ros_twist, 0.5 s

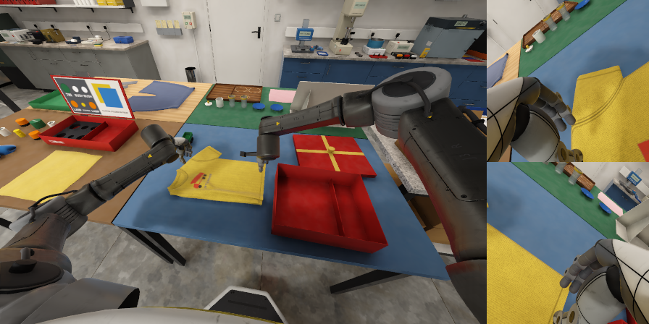R 661 10 64, 0 0 -100, 100 0 0, 33, tips 15 26 134, 25 74 135, 6 76 135, -11 76 131. L 658 377 64, 0 -1 -100, -100 -1 0, 34, tips 14 -25 134, 25 -76 135, 6 -76 135, -11 -76 132. Base. Head 9 46. Camera 136 14 626, 69 10 -72, 15 -99 0

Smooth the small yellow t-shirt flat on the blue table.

right_twist: {linear: {x: 0.002, y: 0.000, z: -0.068}, angular: {x: 0.00, y: 0.00, z: 0.00}}
right_gripper: {position: 0.033}
right_thumb: {thumb_x: 0.000, thumb_y: 0.003, thumb_z: 0.000}
right_index: {index_x: 0.000, index_y: 0.002, index_z: 0.000}
right_middle: {middle_x: 0.000, middle_y: 0.000, middle_z: 0.000}
right_ring: {ring_x: 0.000, ring_y: 0.000, ring_z: 0.000}
left_twist: {linear: {x: 0.003, y: -0.001, z: -0.068}, angular: {x: 0.01, y: 0.01, z: -0.02}}
left_gripper: {position: 0.033}
left_thumb: {thumb_x: 0.000, thumb_y: -0.003, thumb_z: 0.000}
left_index: {index_x: 0.000, index_y: 0.001, index_z: 0.001}
left_middle: {middle_x: 0.000, middle_y: 0.002, middle_z: 0.000}
left_ring: {ring_x: 0.000, ring_y: 0.000, ring_z: 0.000}
cmd_vel: {linear: {x: 0.000, y: 0.000}, angular: {z: 0.000}}
head: {pan: 0.00, tilt: 0.00}
